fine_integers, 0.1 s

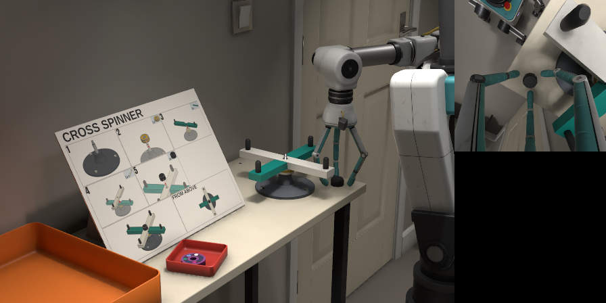R 366 -233 815, 0 0 -100, 100 4 0, 53, tips 0 -34 200, 29 16 199, -28 16 199. Base. Camera -398 1278 1476, 56 -76 -33, -81 -59 -1
36602,-23280,81549,-21699,-22666,7,5340,0,-3352,19955,2879,1645,19906,-2820,1638,19920,0,0,0

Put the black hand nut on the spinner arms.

36589,-23270,81537,-21699,-22672,2,4780,0,-2853,19955,2483,1447,19906,-2424,1440,19920,-6,16,-2
